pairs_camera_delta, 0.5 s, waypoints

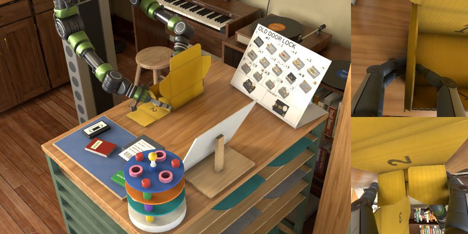R -65 -76 1980, 69 16 70, -57 -48 67, 126, tips 0 -74 144, 12 74 146, -12 77 143. L 61 -168 2107, 32 90 29, -71 43 -55, 16, tips 0 20 143, 12 -13 145, -12 -14 145. Base. Camera 1160, -4 -80 -60

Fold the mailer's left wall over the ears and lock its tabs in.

R: position x=+0 y=+0 z=+0 rotation rx=-0.1 ry=+0.0 rz=+0.0 grip=-8 thumb thumb_x=+0 thumb_y=+18 thumb_z=+5 index index_x=+0 index_y=-17 index_z=+5 middle middle_x=+0 middle_y=-6 middle_z=+3 | L: position x=+2 y=+0 z=+2 rotation rx=+0.7 ry=+0.1 rz=-0.8 grip=-16 thumb thumb_x=+0 thumb_y=-14 thumb_z=-3 index index_x=+0 index_y=+13 index_z=-3 middle middle_x=+0 middle_y=+12 middle_z=-3 | base forward=+0 left=+0 turn_left=+0.0
